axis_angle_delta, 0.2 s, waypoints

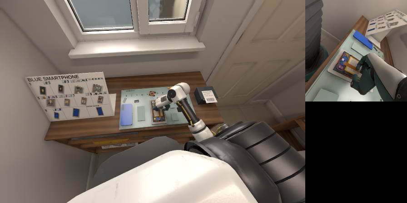R 359 -225 42, -2 -5 -100, 37 93 -5, 6, tips 18 31 107, 18 62 108, 6 44 74, -9 40 66, -22 39 59. Base. Camera 64 -32 708, 49 -21 -85, -39 -92 1

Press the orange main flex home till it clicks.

position: 0.1 0.0 0.0; thumb: 0.0 0.0 0.0; index: 0.0 0.0 0.0; middle: 0.0 0.0 0.0; ring: 0.0 0.1 -0.1; little: 0.0 0.0 0.0
